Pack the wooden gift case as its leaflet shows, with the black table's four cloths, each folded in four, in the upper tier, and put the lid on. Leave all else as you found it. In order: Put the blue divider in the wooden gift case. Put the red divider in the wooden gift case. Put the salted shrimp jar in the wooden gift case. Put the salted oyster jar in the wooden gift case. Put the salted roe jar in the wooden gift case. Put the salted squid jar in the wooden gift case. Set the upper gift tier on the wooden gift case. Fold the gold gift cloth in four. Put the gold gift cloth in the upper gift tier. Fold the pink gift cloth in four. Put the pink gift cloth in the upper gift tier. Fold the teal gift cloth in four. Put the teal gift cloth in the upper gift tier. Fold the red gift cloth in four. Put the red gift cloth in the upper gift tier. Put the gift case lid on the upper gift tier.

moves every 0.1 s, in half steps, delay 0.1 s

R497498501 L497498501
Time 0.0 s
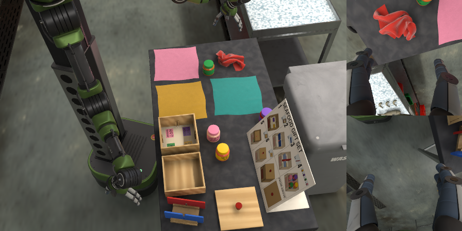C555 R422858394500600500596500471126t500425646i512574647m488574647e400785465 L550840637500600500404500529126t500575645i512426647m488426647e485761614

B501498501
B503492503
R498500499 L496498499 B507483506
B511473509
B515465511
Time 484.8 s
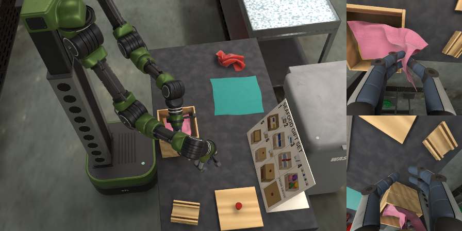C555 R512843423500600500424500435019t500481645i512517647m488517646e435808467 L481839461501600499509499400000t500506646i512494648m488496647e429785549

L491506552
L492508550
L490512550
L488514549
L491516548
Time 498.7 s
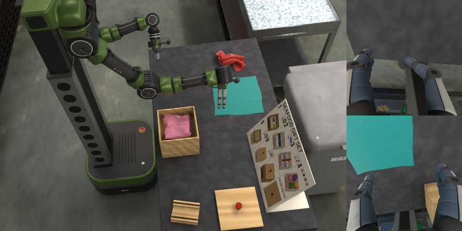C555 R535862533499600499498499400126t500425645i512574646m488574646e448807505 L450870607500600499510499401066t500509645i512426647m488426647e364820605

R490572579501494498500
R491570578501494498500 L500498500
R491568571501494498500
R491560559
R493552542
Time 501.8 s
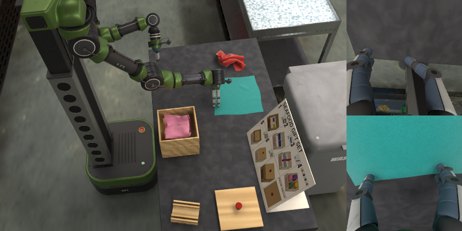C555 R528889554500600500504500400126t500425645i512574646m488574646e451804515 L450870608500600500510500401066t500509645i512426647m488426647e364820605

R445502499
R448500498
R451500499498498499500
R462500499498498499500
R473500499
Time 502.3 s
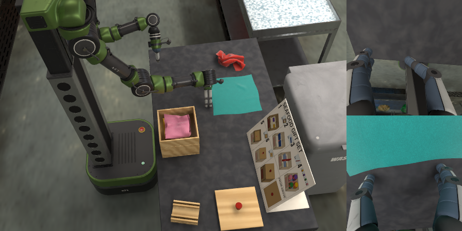C555 R518890554500600500504500400126t500425646i512574646m488574646e439811513 L450870608500600500510500401066t500509645i512426647m488426647e364820605

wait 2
R496500500
Rt500499500
hold
R498498499
R503492499500498500500
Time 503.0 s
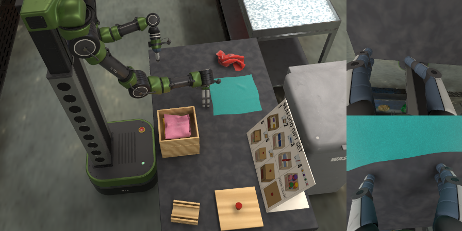C555 R515890554500600499505499400126t500425646i512574646m488574646e436813512 L450870608500600500510500401066t500509645i512426647m488426647e364820605

R509486499
R524480498500496500500t500501500
R539476499500494500500
R551482500500494500500
R558490500500494500500
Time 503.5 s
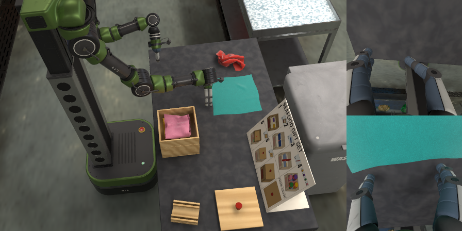C555 R520887554500600499507499400126t500425646i512574646m488574646e439811513 L450870608500600500510500401066t500509645i512426647m488426647e364820605

R556498499
R549500499500496500500
R532506499
R517510500
R504516500
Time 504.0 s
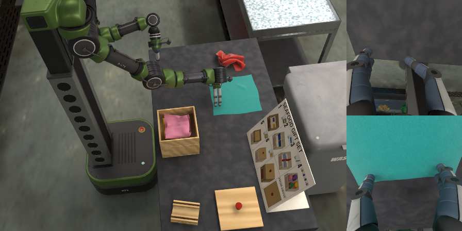C555 R530887554499600499510499401126t500425646i512574646m488574646e453802515 L450870608500600500510500401066t500509645i512426647m488426647e364820605

R503516499
R498514499
R500510500
R498506499
Rt500499500
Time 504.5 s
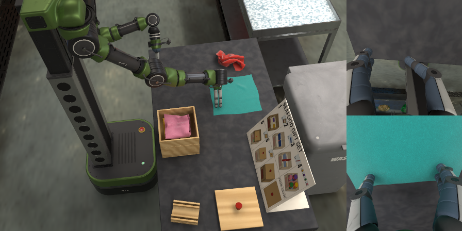C555 R531890554499600500511500401126t500425646i512574646m488574646e456799516 L450870608500600500510500401066t500509645i512426647m488426647e364820605

hold
hold
R494506500
R487506500
R477506498498500499500m500499501
R467506498i500499501
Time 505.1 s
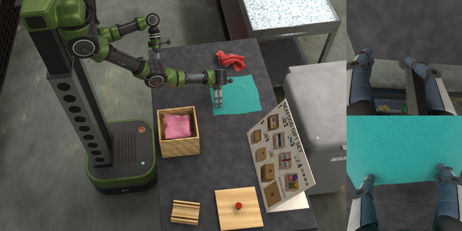C555 R530890554500600500510500401126t500425646i512574646m488574646e456800516 L450870608500600500510500401066t500509645i512426647m488426647e365820605

R455506496
R450504497
R446504495
R448504496t500501500
R452504497
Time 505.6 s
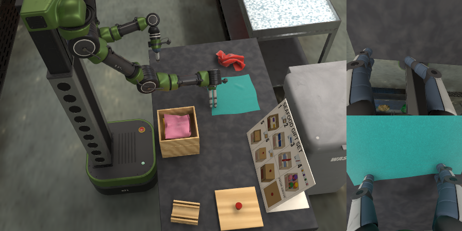C555 R523889554500600500510500401126t500423645i512574647m488574647e446807514 L450870608500600500510500401066t500509645i512426647m488426647e364820605

R456504497t500502500
R465504498
R471504498t500502501
hold
Rt500502501
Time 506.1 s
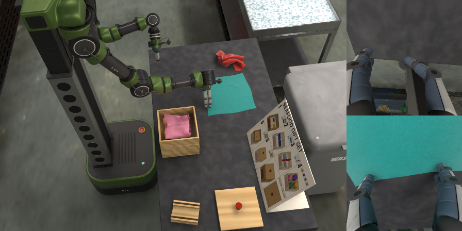C555 R516890554501600500510500401126t500424645i512574647m488574647e438812512 L450870608500600500510500401066t500509645i512426647m488426647e364820605

Ri500498500
Rt500502501
Rm500500499
Rt500506501i500495500m500496500 Lt500515502i500519502m500519502
R492496497t500513500i500487500m500488499 L503500499t500533500i500527501m500527501
R495484496i500487500 L508500496t500531500
R501464492t500513500i500488500m500489499 L517500494t500521499i500515498m500515498
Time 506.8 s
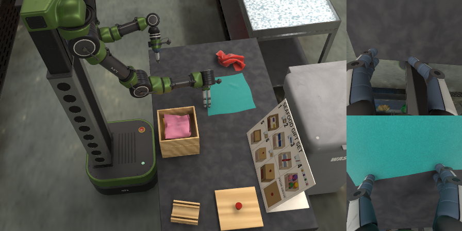C555 R515890554500600500510500401124t500428645i512569647m488569647e437813512 L450870608500600500510500401064t500523647i512442649m488442649e365820605

R508446484500500500500t500512500i500488500m500488500 L524500492t500509499
R512442468t500512500i500488500m500487500 L529500491
R516446451t500512500i500488500m500487500 L531500490
R520456435500502500500t500501500i500499500m500499500 L537500486
R524462424t500513500i500490500m500490500 L544502480
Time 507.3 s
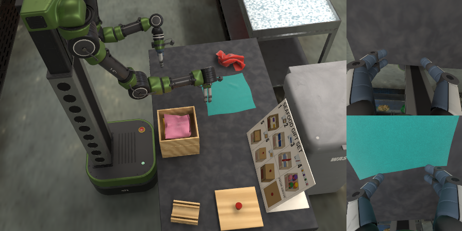C555 R517880549500600500510500401084t500449645i512549647m488549646e436813510 L455870606500600500510500401070t500544646i512456647m488457647e369821607

R524466417500502500500t500504500i500496500m500496500 L552504470498498499500
R525468415500502500500t500505500i500495500m500495500 L561504461498496499500
R525468413t500509499i500493500m500492500 L569504451
R527468414500504500500t500501500i500499500m500499500 L574504444498496499500
R527470414t500498500i500501500m500501500 L575504442
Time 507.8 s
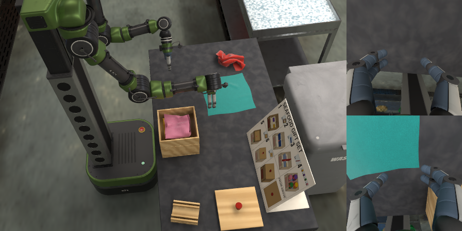C555 R522873534500600500509500400070t500456646i512543647m488543646e438813505 L465871600499600500511500401071t500544646i512456647m488457647e379823609

R525474415500504500500 L575504440496496499500
R524482413500504500500t500498500 L577504441
R524488413498506499500 L577504441496496499500
R522494417497506501500 L576504443497496497500
R519496424497506501500 L575504442497496497500
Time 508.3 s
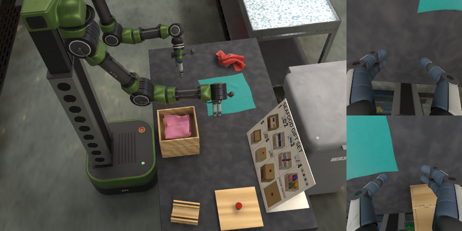C555 R528868513500600501506501400070t500456645i512543647m488542646e442811498 L483873586499600498514498401071t500544646i512456647m488457647e395822609

R514498439500506500500 L575506442498496499500
R510496457 L575506442498496499500
R504498478 L575510442
L574514444497496497500
R498498499 L574520444
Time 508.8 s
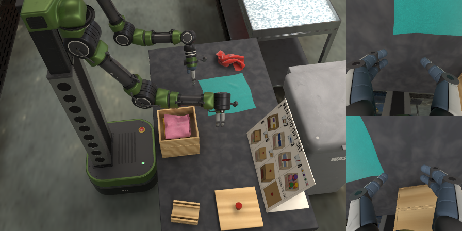C555 R531868501500600501502501400070t500456645i512543647m488543646e445809494 L500874573499600497517497401071t500544646i512456647m488457647e411819606

L573522446
L569522446498498499500
L563522451
L549516460
L535510475
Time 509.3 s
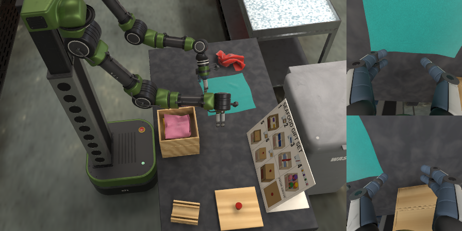C555 R531868500500600500502500400070t500456645i512543647m488543646e445809494 L515880561499600496519496402070t500544646i512456647m488457647e428812600

L517504487
hold
hold
hold
hold
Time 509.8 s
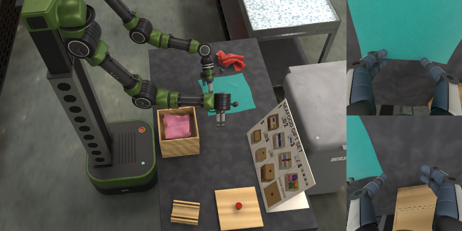C555 R531868500500600500502500400070t500456645i512543647m488543646e445809494 L520881557500600496519496402071t500544646i512456647m488457647e434808598

hold
hold
L497498503
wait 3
Lt500511500i500509500m500509500
Lt500510502i500514501m500514501
Li500511502m500511502
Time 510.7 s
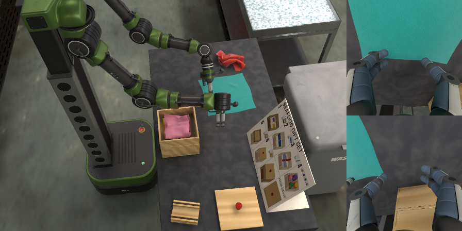C555 R531868500500600500502500400070t500456645i512543647m488543646e445809494 L520881558500600496519496402072t500550646i512461647m488461647e434809598

Lt500507502i500511502m500511502
Lt500509501i500512501m500512501
Lt500510500i500513500m500513500
Lt500511499i500514499m500514499
Lt500511498i500514498m500515498
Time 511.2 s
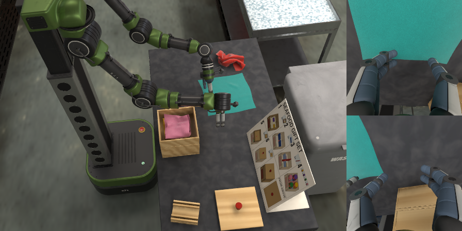C555 R531868500500600500502500400070t500456645i512543647m488543646e445809494 L520881558500600496519496402068t500562648i512477649m488477649e434809598

Lt500510498i500511498m500511498
hold
hold
L497502501
L497508501
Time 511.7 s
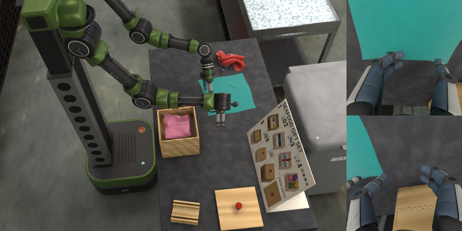C555 R531868500500600500502500400070t500456645i512543647m488543646e445809494 L520881558500600496519496402067t500575646i512491647m488492647e434809598

L497516501
L499524502501498498500
L499528502
L497530501
L497524501
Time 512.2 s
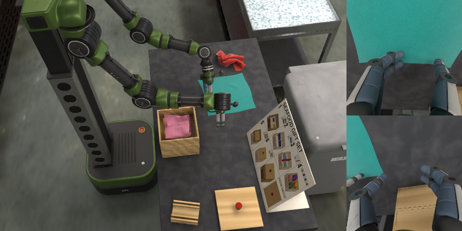C555 R531868500500600500502500400070t500456645i512543647m488543646e445809494 L520885558501600496519496402067t500576646i512492647m488492647e434808598

L497518501
L497510501498500499500
hold
hold
hold
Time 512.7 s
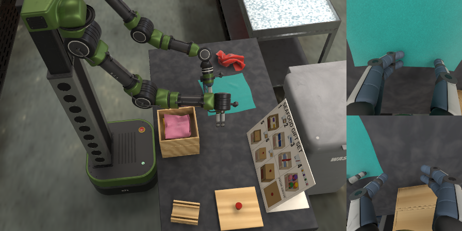C555 R531868500500600500502500400070t500456645i512543647m488543646e445809494 L520889558501600495520495402066t500576646i512492647m488492647e436807597

hold
L497500501503500499500
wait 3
Lt500499500
Lt500497499
Lt500482505
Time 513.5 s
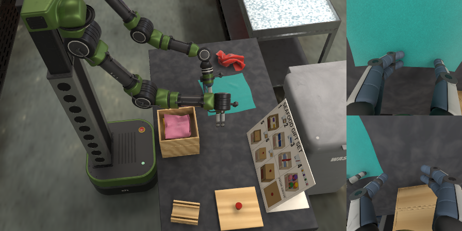C555 R531868500500600500502500400070t500456645i512543647m488543646e445809494 L520889558501600497520497402066t500575646i512492647m488492647e435807597

Lt500469507
Lt500469505
Lt500469502
Lt500469499
Lt500470497
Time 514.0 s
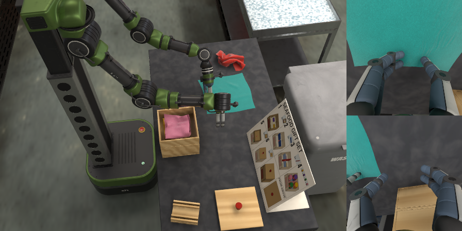C555 R531868500500600500502500400070t500456645i512543647m488543646e445809494 L520888557502600496519496402033t500543652i512492647m488492647e435807597

Lt500471495
Lt500477494
Lt500485495
Lt500493497
Lt500492496
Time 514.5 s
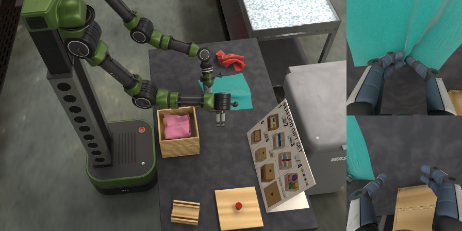C555 R531868500500600500502500400070t500456645i512543647m488543646e445809494 L520889558501600496520496402003t500512647i512492647m488492647e435808597

hold
Lt500498499
Lt500500501
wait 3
Lt500494500i500505500m500505500
hold
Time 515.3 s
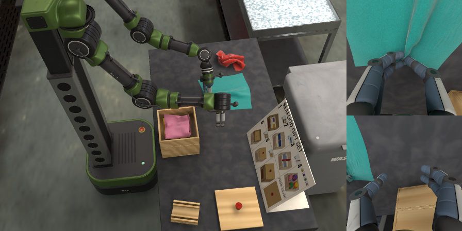C555 R531868500500600500502500400070t500456645i512543647m488543646e445809494 L520889558501600497520496402000t500509646i512492647m488493646e435807597

Lt500493499i500506500m500505500
Lt500497498i500507499m500501499
Lt500492497i500505498m500505498
Lt500489495i500507496m500508497
Lt500486494i500509495m500510496
Li500509496
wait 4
L492498499502502501500
L484496498504502501500
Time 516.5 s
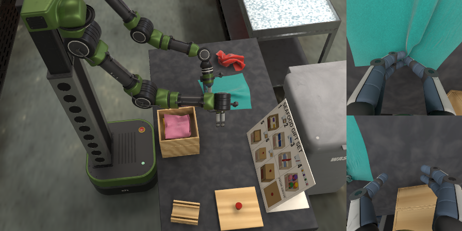C555 R531868500500600500502500400070t500456645i512543647m488543646e445809494 L520889558501600497520497402000t500506647i512495647m488493647e435807597

L470494495504504501500
L459492496504504501500
L449492494
L441496493502502501500
L437498492
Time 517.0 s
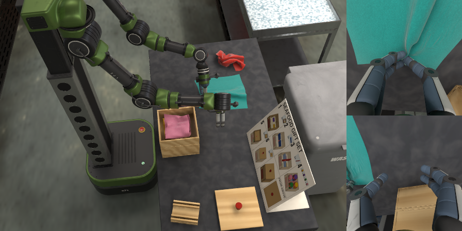C555 R531868500500600500502500400070t500456645i512543647m488543646e445809494 L513888557500600499517499401000t500506647i512495647m488493647e429811598

L436500494
L438498494500502500500
L438498494
L439498492500504500500
L439500492
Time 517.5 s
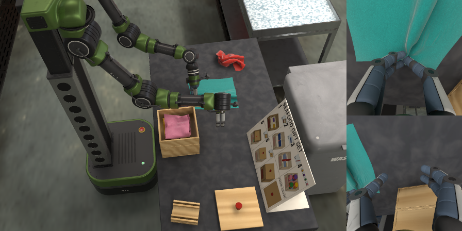C555 R531868500500600500502500400070t500456645i512543647m488543646e445809494 L501888556500600500516500401000t500506647i512495647m488493647e417817600

L437500492
L436500494500502500500
L436500494
L438500494500502500500
L439500492
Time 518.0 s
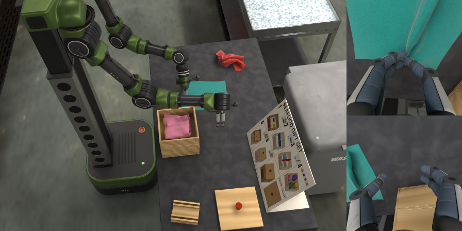C555 R531868500500600500502500400070t500456645i512543647m488543646e445809494 L487888554501600500514500401000t500506647i512495647m488493647e405820602

L439498492500502500500
L439498492
L436500494500502500500
L436500494
L436500494499502502500
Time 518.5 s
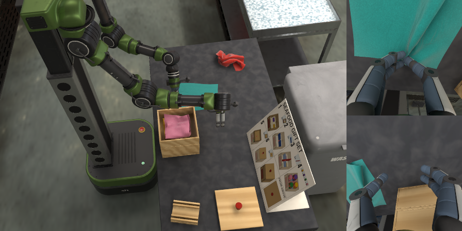C555 R531868500500600500502500400070t500456645i512543647m488543646e445809494 L474888553501600500513500401000t500506647i512495647m488493647e394822606

L437500492
L439500492500504500500
L441500493
L444498494
L457498495
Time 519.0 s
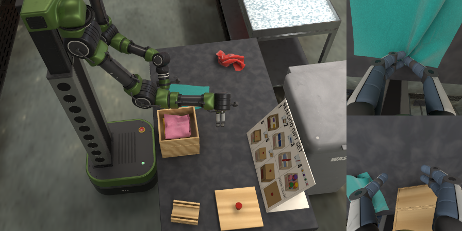C555 R531868500500600500502500400070t500456645i512543647m488543646e445809494 L461888551501600500511500401000t500506647i512495647m488493647e384823611

L469500497
L484500498
L491500501
hold
hold
R492500510500502500500t500508500i500492500m500491500
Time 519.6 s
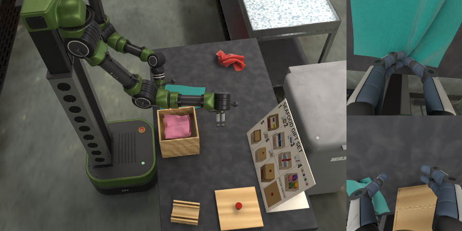C555 R531868500500600500502500400070t500456645i512543647m488543646e445809494 L456888551501600500511500401000t500506647i512495647m488493647e380823613

R484502520500504500500t500512500i500488500m500488500
R472506541500508500500t500512500i500488500m500488500
R460510558502512501500t500503500i500498500m500498500
R450514571503514499500t500512497i500491498m500491498
R445516580504516500500t500503500i500497500m500497500
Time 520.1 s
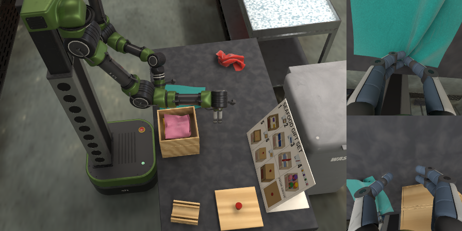C555 R527869506500600500498500400047t500468646i512532647m488532647e441811496 L456888551501600500511500401000t500506647i512495647m488493647e380823613

R442518581504516500500t500513497i500489498m500489498
R442520581504516500500t500498501i500500501m500500501
R441526579504516500500
R442530577504514500500
R442534570504514500500
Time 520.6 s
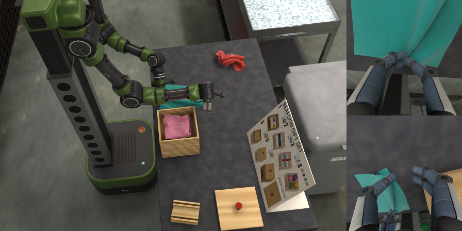C555 R516873523500600503486503401036t500474645i512527646m488526646e427817501 L456888551501600500511500401000t500506647i512495647m488493647e380823613

R447532564503512499500
R456526550503510499500
R468518535503506499500
R482510519503504499500
hold
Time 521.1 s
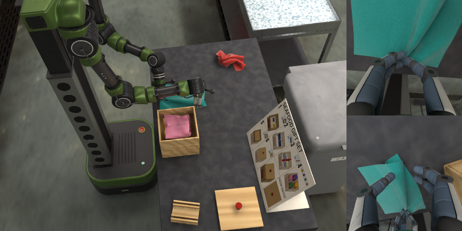C555 R507879536501600505478505403039t500471645i512528647m488527647e417820503 L456888551501600500511500401000t500506647i512495647m488493647e380823613

hold
hold
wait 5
Rt500490500i500490501m500491502
Ri500491502
Ri500490501m500490501
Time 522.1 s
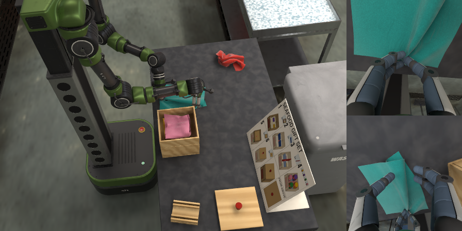C555 R506880537501600506477506403040t500469645i512526647m488526647e416821503 L456888551501600500511500401000t500506647i512495647m488493647e380823613

Ri500488499m500487498
Ri500488498m500488498
hold
hold
Rm500499500
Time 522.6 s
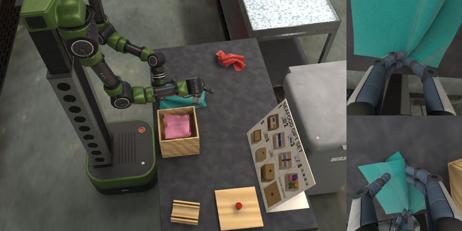C555 R506880537501600505477506403032t500462645i512511647m488510647e416821503 L456888551501600500511500401000t500506647i512495647m488493647e380823613

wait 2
R499504497
R499510497
R499520497
R496526499
R496532499
